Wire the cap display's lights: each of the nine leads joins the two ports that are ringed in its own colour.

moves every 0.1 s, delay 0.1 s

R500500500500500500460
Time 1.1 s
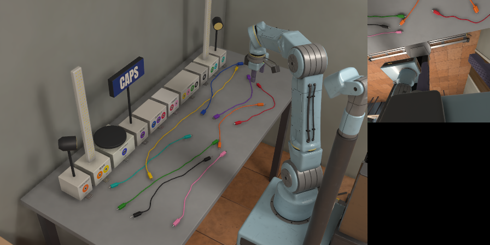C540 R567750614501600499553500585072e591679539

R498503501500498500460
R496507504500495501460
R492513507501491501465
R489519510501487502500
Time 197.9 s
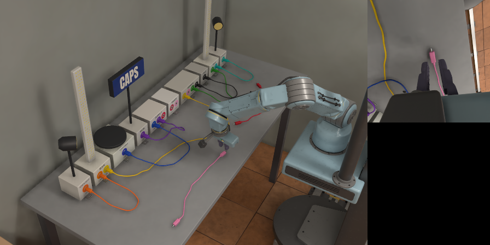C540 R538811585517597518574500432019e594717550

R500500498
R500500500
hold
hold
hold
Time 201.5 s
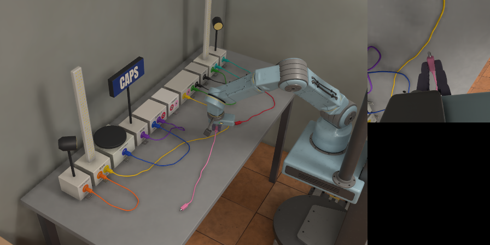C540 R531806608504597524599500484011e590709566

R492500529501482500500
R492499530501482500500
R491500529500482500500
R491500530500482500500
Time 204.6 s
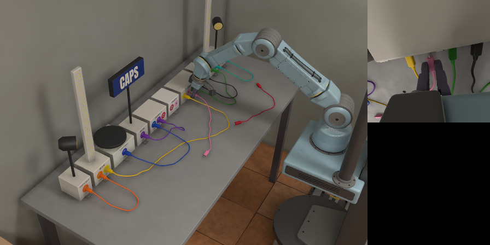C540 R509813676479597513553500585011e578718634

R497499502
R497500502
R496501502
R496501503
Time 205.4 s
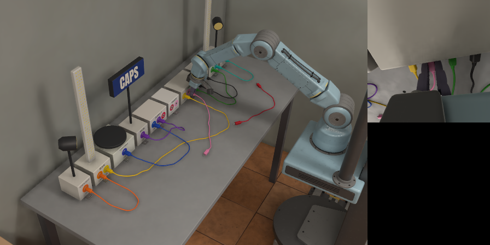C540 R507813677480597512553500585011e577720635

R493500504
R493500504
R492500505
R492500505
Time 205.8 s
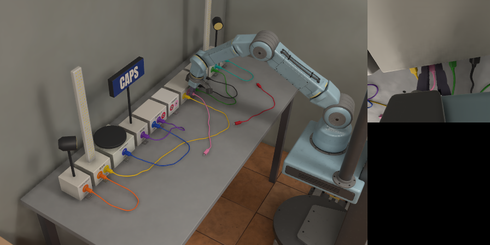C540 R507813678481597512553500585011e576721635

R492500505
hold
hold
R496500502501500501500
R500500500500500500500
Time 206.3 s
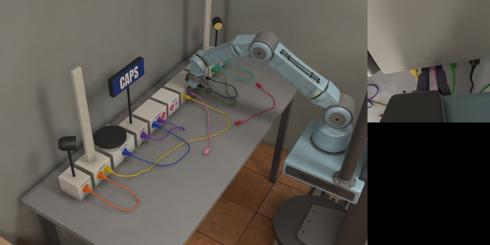C540 R506813678481597512553500585011e576721635

hold
hold
R500500500500500500510
R500500499500500500507
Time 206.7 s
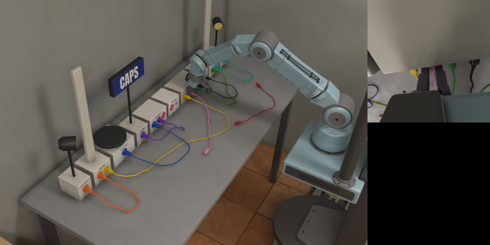C540 R506813678481597512553500585011e576721635

hold
R501500500
hold
hold
R500500500
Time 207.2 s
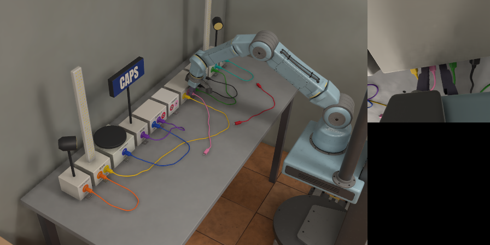C540 R506813678481597512553500585019e576721635

R500499500
R503492497500498500500
R507485494500495500500
R512482490500490500500
R515484485500485500500
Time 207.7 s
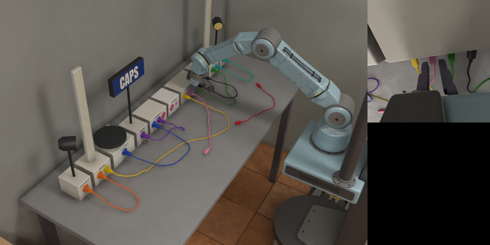C540 R509808675480597510546500589019e580716635

R514487477500483500500
R511492469500482500500
R508497462500481500500
R506500459500481500500
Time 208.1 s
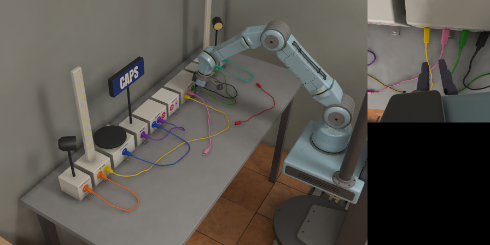C540 R514804662478597504520500598019e587707633

R505502457500481501500
R505503457500481501500
R505502457500481500500
R505503456500481500500
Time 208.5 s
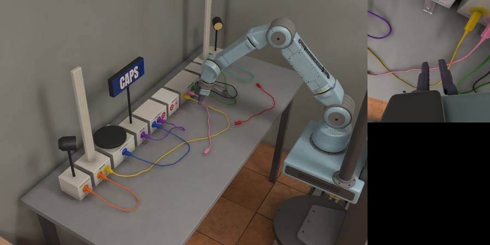C540 R516805646476597499495500600019e589704630

R505502456500481500500
R506502457500481500500
R505502457500481500500
R505502457500481500500
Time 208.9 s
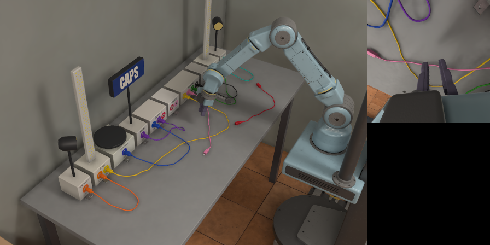C540 R519806627478597492466500594019e591701626

R506502456500481500500e499498487
R506503457500481500500e498499488
R506503458499481500500e497500490
R505504460499481500500e495502491
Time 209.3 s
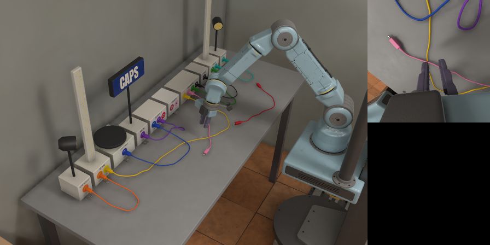C540 R522807606481597485437500578019e590701620

R505506461500482500500e494504492
R505507464500483500500
R504507470500485500500
R503506476500487500500
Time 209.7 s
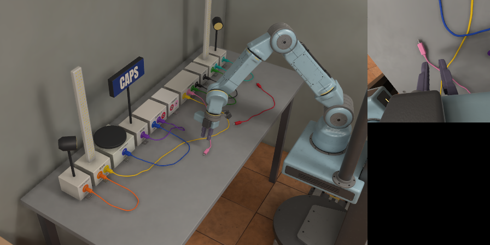C540 R524810590486597481419500559019e587703616

R502504483500491500500
R502503490499494500500
R501502495
R500501499500499500500
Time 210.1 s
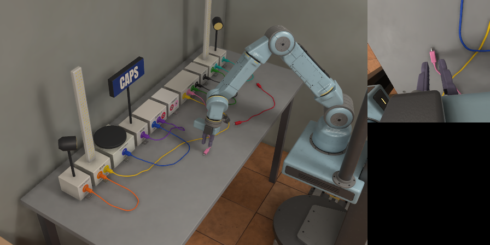C540 R524811585488597479414500551019e586704615

hold
hold
hold
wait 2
R500506501500500500503
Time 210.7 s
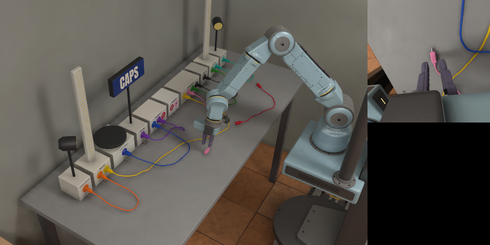C540 R524811585488597479414500550019e585704615

R501513502
R501519502500501500500
R501520501
R500517501
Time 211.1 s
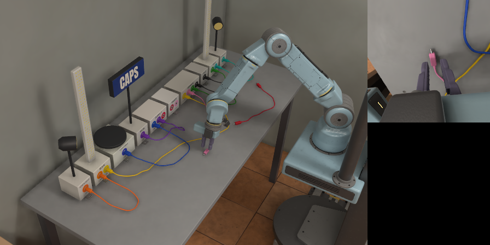C540 R525817586488597479414500551022e583706616

R500511501
hold
R500501500
hold
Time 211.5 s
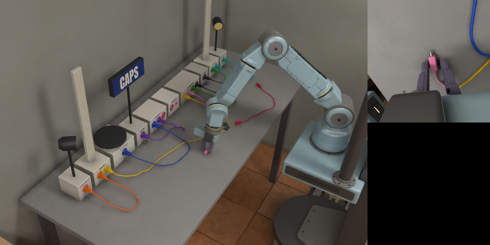C540 R525821586488597479414500551022e580709616

hold
R500500500500500500478
hold
hold
hold
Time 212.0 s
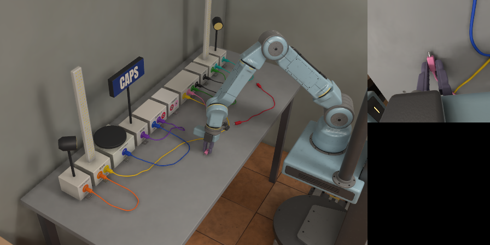C540 R525821586488597479414500551012e580709616

hold
hold
hold
hold
R499491503500502500500
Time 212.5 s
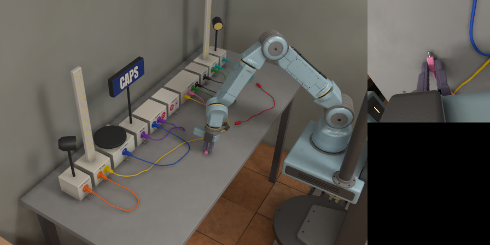C540 R525821586488597479414500551011e580709616

R498483506500504500500
R495481511500509500500
R493486515500515500500
R492488517500518500500
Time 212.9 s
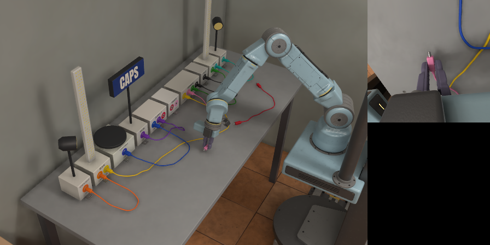C540 R524815589486597480418500557011e583706616

R492487518500519500500
R491487519500519500500
R491488519500519500500
R491490519500519500500
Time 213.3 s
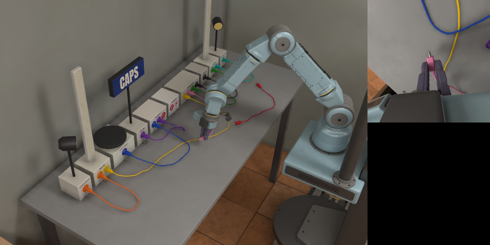C540 R520810597481597485437500578011e587703615

R492491520500519500500
R491494522500519500500
R490497522500519500500
R490499523500519500500
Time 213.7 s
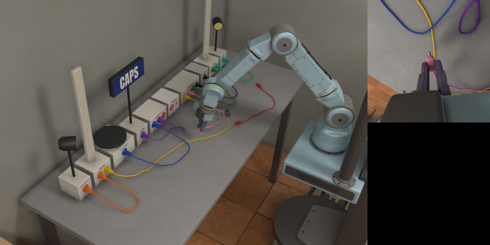C540 R516806607477597492466500594011e588702612

R490500524500519500500
R490500524500519500500
R489500524500519500500
R490500524500519500500
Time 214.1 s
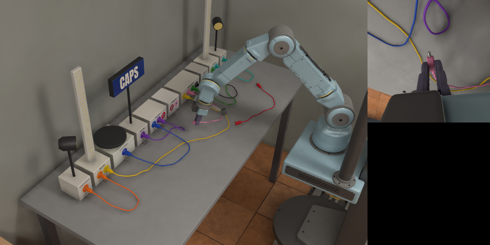C540 R511806617476597498495500600011e585704611

R490501524500519500500
R490501524500519500500
R491500524500519500500
R491500524501519500500
